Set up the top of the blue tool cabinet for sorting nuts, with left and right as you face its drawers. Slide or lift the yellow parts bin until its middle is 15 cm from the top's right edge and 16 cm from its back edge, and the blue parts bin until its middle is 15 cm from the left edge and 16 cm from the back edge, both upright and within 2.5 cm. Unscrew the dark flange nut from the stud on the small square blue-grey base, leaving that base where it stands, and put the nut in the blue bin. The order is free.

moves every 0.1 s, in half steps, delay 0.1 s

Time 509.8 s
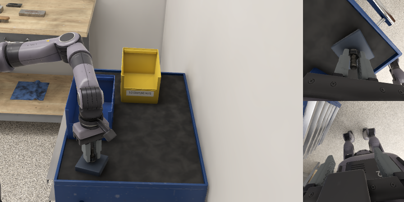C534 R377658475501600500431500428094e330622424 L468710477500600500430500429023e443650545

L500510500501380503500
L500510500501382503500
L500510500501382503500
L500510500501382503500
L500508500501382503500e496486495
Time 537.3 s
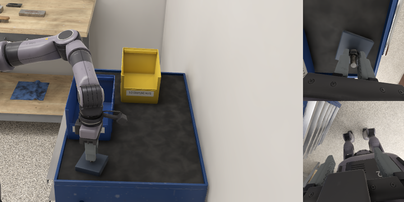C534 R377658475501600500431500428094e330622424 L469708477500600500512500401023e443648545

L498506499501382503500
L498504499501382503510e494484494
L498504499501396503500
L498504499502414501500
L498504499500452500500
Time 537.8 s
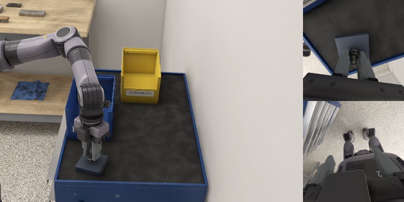C534 R377658475501600500431500428094e330622424 L469708477500600500592500460023e442645544

L500504500499484502500
hold
L500500500500500500500
hold
hold
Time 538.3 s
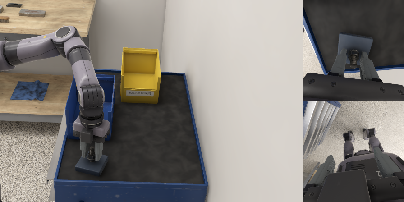C534 R378658475501600500431500428094e330622424 L469709477500600500596500474033e442645544

L500500500500550500500
L500500500500600500500
L500500500498618499500
L500498500499616497500
L500498500501618498500e500502500
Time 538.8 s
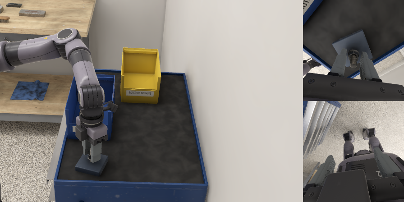C534 R378658475501600500431500428094e330622424 L468708477500600500547500412033e443648545

L500500500501618498500
L500500500498618499500
L500500500500618500500
L500500500501616498500
L500500500498618499500
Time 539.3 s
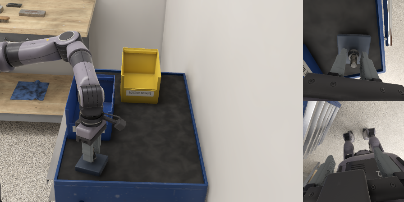C534 R378658475501600500431500428094e330622424 L468708477500600500442500419033e443650545

L500500500498620499500
L500498500501620498500e500502500
L500500500501618498500
L500500500500618500500
L502502501500618500500
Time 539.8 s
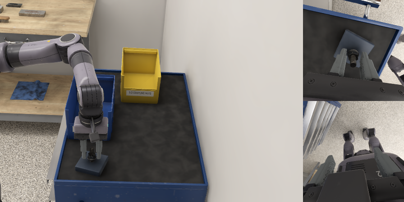C534 R377658475501600500431500428094e330622424 L468708477500600500402500518033e444652545

L500500500498618499500
L500500500498618499500e501502503
L500500500501618498500
L501498498501618498500
L500500500500618500500
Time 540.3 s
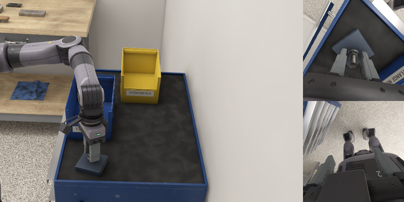C534 R377658475501600500431500428094e330622424 L469708477500600500472500596033e445654545

L499500502500620500500
L500500500499616497467e501500498
L500500500499604497500
L500500500500576500500
L500500500502500501500
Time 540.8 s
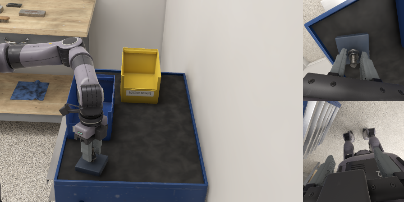C534 R377658475501600500431500428094e330622424 L468708477500600500564500577033e445655546

L501500498500424500500
L500502500500388500500
L500506500499382502500
L500506500499382502500e499490497
L500506500499380502500
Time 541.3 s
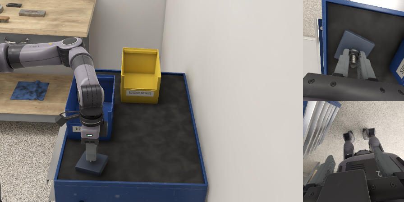C534 R377658475501600500431500428094e330622424 L468708477500600500476500597023e445654545

L500506500499382502500
L500506500501382503500
L500506500501382503500
L500506500499382502500e498490499
L500506500500382500500
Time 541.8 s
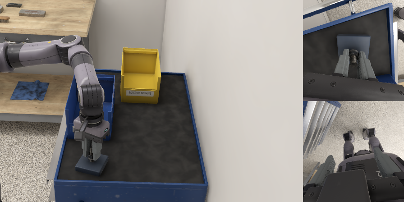C534 R377658475501600500431500428094e330622424 L469708477500600499402500521023e444652545

L500506500502380501500
L500506500501382503500
L498508499499380502500
L498508499499380502500
L498508499501382503500e496488498
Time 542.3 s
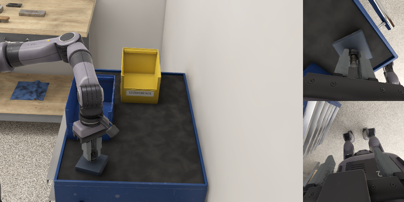C534 R377658475501600500431500428094e330622424 L469708477501600499439500421023e444651545

L498508499501384503500e496486495
L498508499501382503500
L498508499499382502500
L498508499499382502500
L498506499501382503500
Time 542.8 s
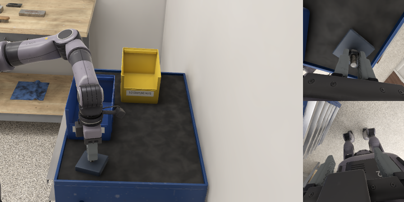C534 R377658475501600500431500428094e330622424 L469708477501600500544500410023e443647545

L498502499501384503510e494484494
L498502499499396502500
L498502499499416502500
L498502499499452502500
L500502500500484500500
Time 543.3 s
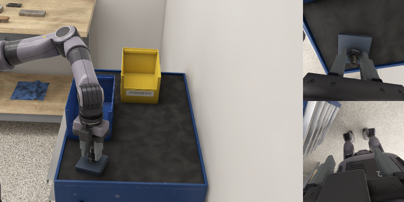C534 R378658475501600500431500428094e330622424 L468708477500600500596500472033e442645544

hold
L500500500500500500500
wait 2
L500500500500550500500
L500500500500600500500
L500500500500618500500
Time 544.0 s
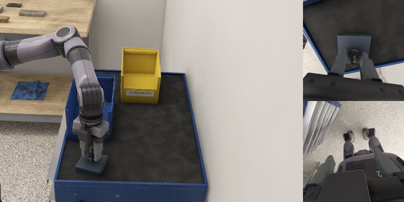C534 R377658475501600500431500428094e330622424 L468708477500600500580500441033e442646544

L502498501500618500500
L502498501500618500500
L500500500501618498500e502506501
L500500500498618499500
L501498498498618499500
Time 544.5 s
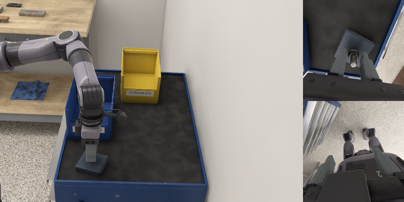C534 R377658475501600500431500428094e330622424 L468708477500600500482500402033e443649545

L500500500500618500500
L500500500501618498500e500502500
L500500500499618497500
L498498499498620499500
L500500500500620500500
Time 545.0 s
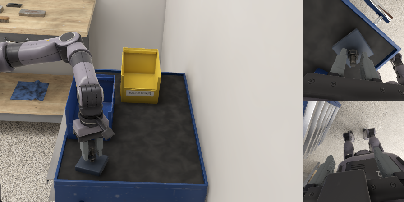C534 R377658475501600500431500428094e330622424 L468708477500600500404500474033e444651545

L502502501500618500500
L502500501501618498500
L500500500501618498500e500502500
L500500500500620500500
L501500498500620500500
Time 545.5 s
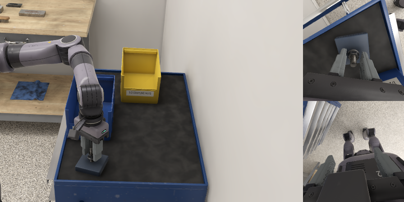C534 R377658475501600500431500428094e330623424 L468708477500600500434500575033e444653545

L500500500500618500500
L500500500498618499500
L500500500498618499500e501502503
L500500500501616498467
L498500499501604498500
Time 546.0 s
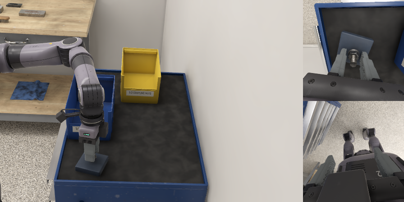C534 R378658475501600500431500428094e330622424 L469708477500600500538500592033e445655545

L500502500500576500500
L500500500500498500500
L500500500500422500500
L500502500499388502500e498488499
L500506500499382502500
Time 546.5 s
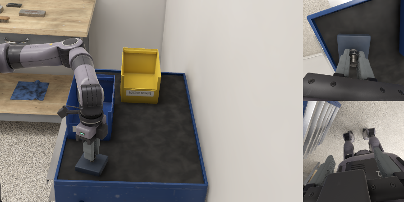C534 R377658475501600500431500428094e330622424 L469708477500600500520500598020e445655545

L500506500499382502500
L500506500499382502500
L500506500499382502500
L500506500499382502500
L500506500499382502500e498492499
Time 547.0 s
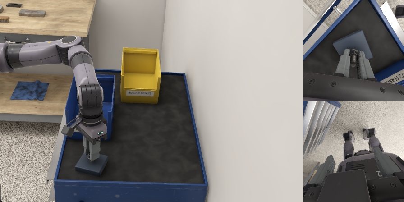C534 R377658475501600500431500428094e330623424 L469708477501600500421501561020e444653545

L500506500499382502500
L500506500499382502500
L500508500499382502500
L500508500499382502500e498492499
L500508500499380502500e498488495
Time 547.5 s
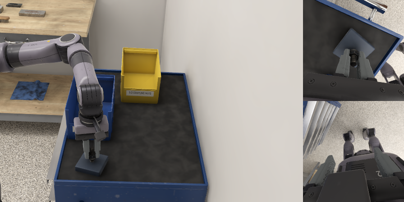C534 R377658475501600500431500428094e330622424 L469708477501600500410501456020e444651545

L500508500501380503500
L500508500501382503500
L500508500499382502500
L500508500499382502500
L500508500499382502500
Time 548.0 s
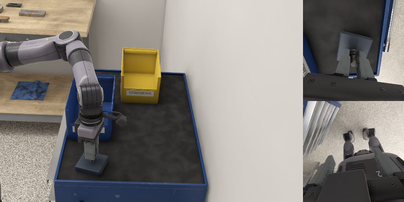C534 R377658475501600500431500428094e330622424 L469708477501600500501500400020e443649545

L500508500499382502500e497488496
L500506500498382504500e496486500
L500504500498384504513
L500504500501396503500
L500504500501416503500
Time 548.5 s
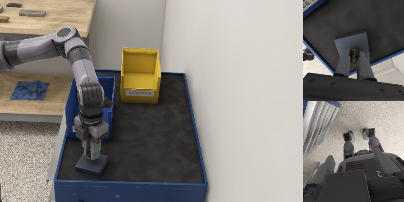C534 R377658475501600500431500428094e330622424 L469708477500600500588500453028e442646544

L500502500499450502500
L500498500500482500500
hold
hold
hold
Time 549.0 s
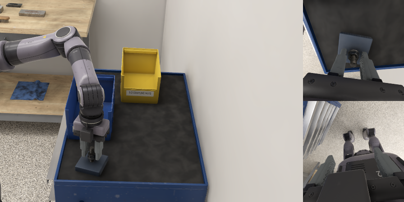C534 R378658475501600500431500428094e330622424 L469708477500600500596500474033e442645544

hold
L498500499500550500500
L498500499500600500500
L500500500498616499500
L502500501498618499500e503506504
L502500501500620500500
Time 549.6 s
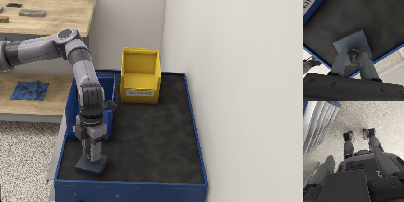C534 R378658475501600500431500428094e330622424 L468708477499600500547500412033e443647544

L500500500501618498500
L500502500499618497500
L500500500498620499500
L500498500500618500500
L500500500501618498500e501504498
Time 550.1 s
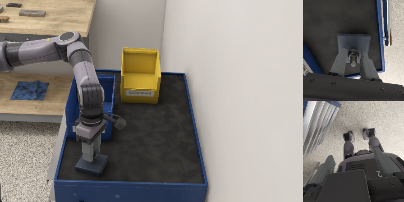C534 R378658475501600500431500428094e330622424 L468708477500600500441500419033e444651545

L500500500499618497500
L498498499500618500500
L500500500500618500500
L501502498500620500500
L500500500500618500500e500502500
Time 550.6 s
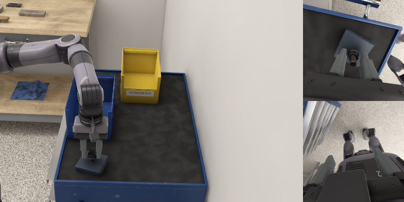C534 R378658475501600500431500428094e330622424 L468708477500600500402500518033e444653545

L500500500499618497500
L500500500499620497500
L500500500500618500500
L500500500500618500500
L500500500501618498500e501500498
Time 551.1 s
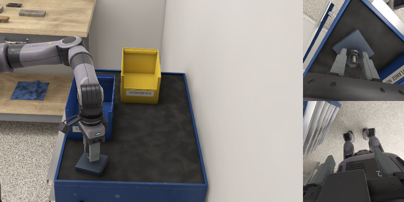C534 R378658475501600500431500428094e330623424 L468708477500600500473500596033e445655545

L500500500501618498500
L500500500500616500467
L502502501500602500500
L500500500500576500500
L498500499500500500500
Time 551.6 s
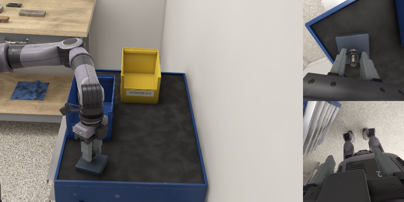C534 R378658475501600500431500428094e330622424 L468708477500600500564500577033e445656545

L500500500500424500500
L500502500500390500500e498490499
L500506500500382500500
L500506500499380502500
L500506500499380502500
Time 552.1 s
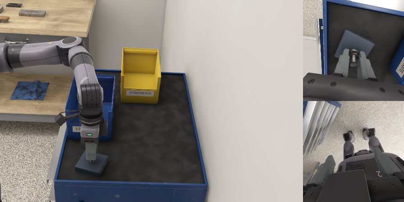C534 R377658475501600500431500428094e330622424 L468708477501600500477500597023e445654545

L500506500501382503500e497492501
L500506500501382503500
L500506500499382502500
L500506500500382500500
L500506500501380503500
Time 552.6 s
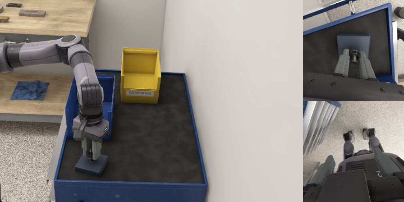C534 R377658475501600500431500428094e330622424 L468707477501600500402501522023e444653545

L500508500501380503500e497490496
L500508500500380500500
L500508500500380500500
L500508500501382503500
L500508500501384503500
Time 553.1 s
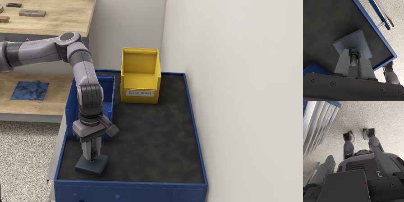C534 R377658475501600500431500428094e330622424 L468707477500600500438500421023e444650545

L500508500501382503500e496490498
L500508500499380502500
L500508500499382502500
L500508500501382503500
L500506500501382503500
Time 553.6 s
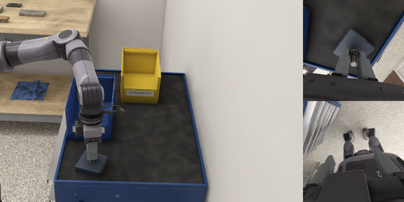C534 R377658475501600500431500428094e330622424 L468707477500600500544500410023e443648544

L498504499501384503510e495486497
L500502500502398501500
L498502499502416501500
L498502499499450502500
hold
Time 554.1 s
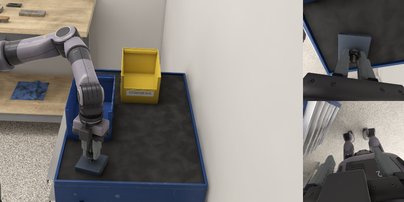C534 R377658475501600500431500428094e330622424 L468707477500600500596500472033e442645544

hold
L500500500
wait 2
L502500501501550498500
L502500501499598497500
L500500500499616497500
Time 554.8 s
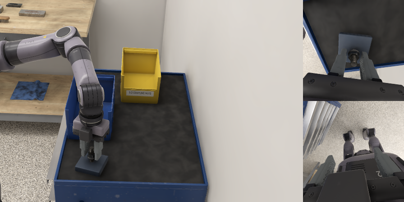C534 R377658475501600500431500428094e330622424 L468708477500600500586500449033e442646545

L500500500501618498500
L500498500501618498500e503508499
L500500500498618499500
L502500501498618499500
L502500501501618498500
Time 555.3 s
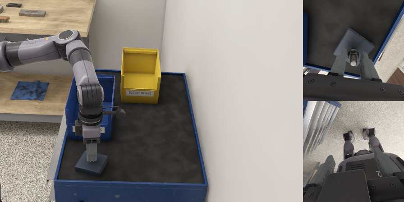C534 R377658475501600500431500428094e330622424 L468707477500600499493499400033e443650545

L500500500501618498500e501504498
L500500500499618497500
L501498498498620499500
L500500500500620500500
L500500500501618498500
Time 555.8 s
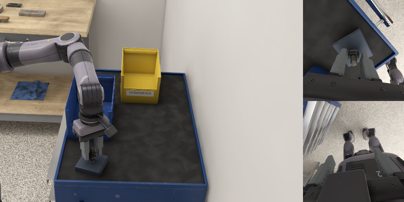C534 R377658475501600500431500428094e330622424 L469707477500600499407500463033e444652545

L500500500499618497500e501500498
L500500500500618500500
L500500500500618500500
L500500500500618500500
L499500502501618498500
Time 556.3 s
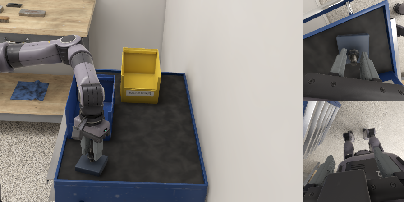C534 R378658475501600500431500428094e330622424 L469707477499600500426500567033e444654545

L500500500499618497500
L500500500500618500500e500502500
L502500501500618500500
L500500500500616500467
L500502500501604498500
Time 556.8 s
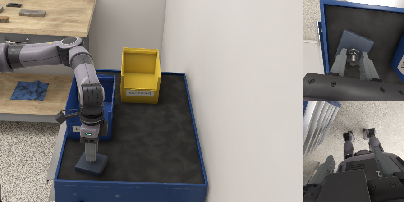C534 R377658475501600500431500428094e330622424 L469707477500600500528500596033e445655545

L500500500501576498500
L500500500500500500500
L500500500499422502500e498492504
L500502500499388502500
L500506500500382500500
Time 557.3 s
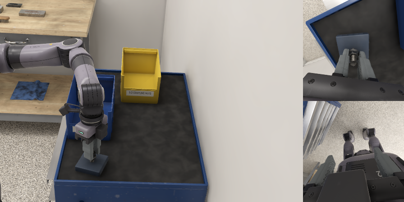C534 R377658475501600500431500428094e330622424 L469707477500600500531500595023e445655545

L500506500499382502500
L500506500499382502500
L500506500501380503500e497492501
L499506497501380503500
L499506497499382502500
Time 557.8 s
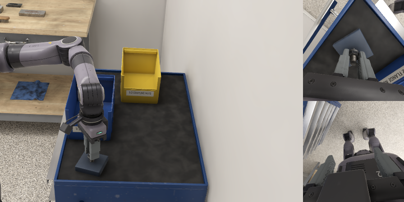C534 R377658475501600500431500428094e330623424 L469707477500600500428500569023e444653545

L499506497500384500500
L501506498502382501500e496488498
L502506501499382502500
L500506500499382502500
L500506500501382503500
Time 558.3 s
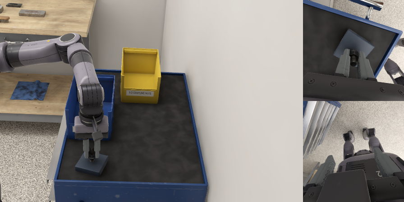C534 R377658475501600500431500428094e330622424 L469707477500600499406500466020e444651545

L500506500501380503500
L500506500501382503500
L500506500501382503500e496490498
L498506499499382502500
L498506499499382502500
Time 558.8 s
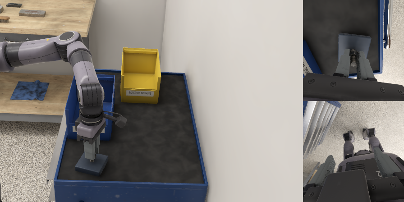C534 R377658475501600500431500428094e330622424 L469707477501600500490500400020e443649545

L498506499501382503500
L498504499499382502500e496486495
L498502499499386502513
L499502497499398502500
L499502497499416502500
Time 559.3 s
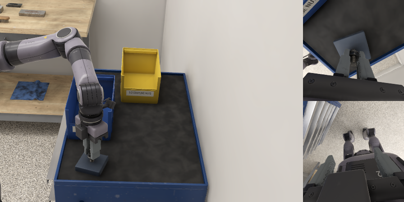C534 R377658475501600500431500428094e330622424 L469707478501600501584500445020e442646544

L499502497499450502500
hold
hold
hold
hold
hold
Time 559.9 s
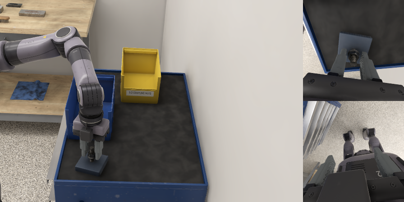C534 R378658475501600500431500428094e330622424 L469707477500600500596500473033e442645544

L500498500500550500500
L500498500500598500500
L500500500500616500500
L500500500500618500500e502506501
L502500501500618500500
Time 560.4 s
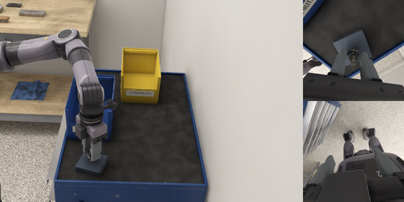C534 R378658475501600500431500428094e330622424 L469707477500600500547500412033e443647544

L500498500499618497500
L499500502498618499500
L499500502500618500500
L500500500501620498500
L501500498499620497500e501500498
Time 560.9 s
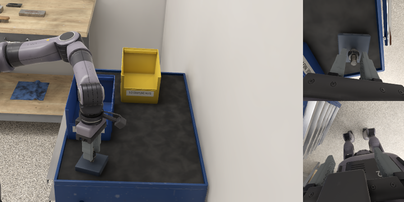C534 R378658475501600500431500428094e330622424 L469707477500600500441500419033e444651545

L500498500500618500500
L500498500500618500500
L500500500500618500500
L500500500498620499500
L500500500498620499500
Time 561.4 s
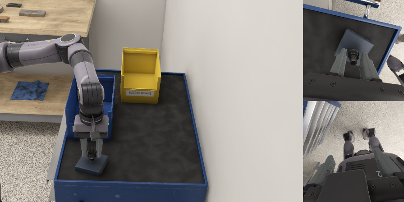C534 R378658475501600500431500428094e330622424 L469707477500600500402500518033e444652545

L500500500501618498500
L500502500501616498500e500502500
L500500500500618500500
L500498500500618500500
L500500500498618499500
